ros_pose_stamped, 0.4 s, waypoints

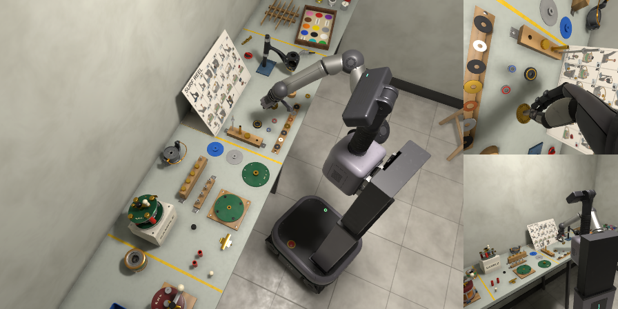R 508 -69 120, 12 -62 -78, 51 71 -49, 2, tips 13 32 104, 20 46 105, 5 47 106, -9 36 47. Base. Camera -141 798 1515, 36 -34 -87, -68 -73 0
pose: {position: {x: 0.5084, y: -0.0692, z: 0.1202}, orientation: {x: 0.233, y: 0.913, z: -0.303, w: 0.144}}
gripper: {position: 0.0018}
thumb: {thumb_x: 0.0130, thumb_y: 0.0319, thumb_z: 0.1042}
index: {index_x: 0.0198, index_y: 0.0456, index_z: 0.1048}
middle: {middle_x: 0.0053, middle_y: 0.0470, middle_z: 0.1061}
ring: {ring_x: -0.0086, ring_y: 0.0359, ring_z: 0.0472}
base: {forward: 0.0000, left: 0.0000, turn_left: 0.000}

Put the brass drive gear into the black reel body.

pose: {position: {x: 0.5369, y: -0.1436, z: 0.1209}, orientation: {x: 0.167, y: 0.853, z: -0.447, w: 0.211}}
gripper: {position: 0.0000}
thumb: {thumb_x: 0.0110, thumb_y: 0.0399, thumb_z: 0.1022}
index: {index_x: 0.0193, index_y: 0.0430, index_z: 0.1041}
middle: {middle_x: 0.0048, middle_y: 0.0410, middle_z: 0.1035}
ring: {ring_x: -0.0086, ring_y: 0.0360, ring_z: 0.0472}
base: {forward: -0.0002, left: 0.0000, turn_left: 0.000}
